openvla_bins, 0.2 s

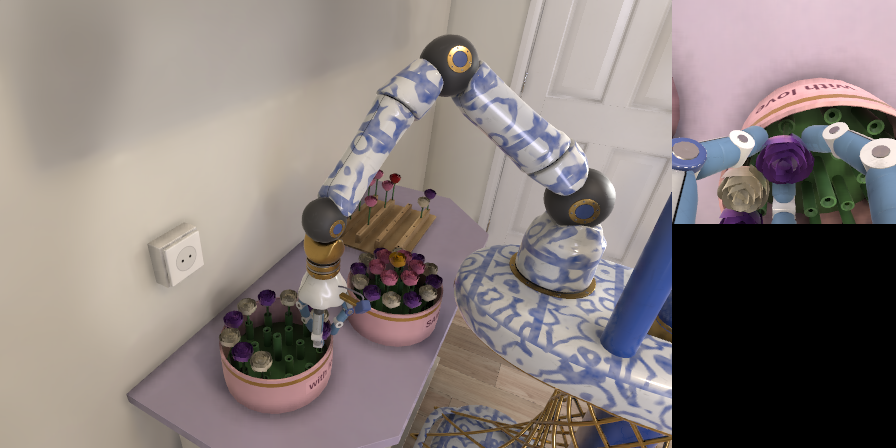R -27 209 825, -3 86 51, -93 16 -32, 30, tips 0 -22 146, 20 12 146, -20 12 146. Base. Camera 725, 3 -86 -52

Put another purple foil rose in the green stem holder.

128 132 130 128 128 128 57 128 125 128 131 130 128 125 129 128 128 128 128
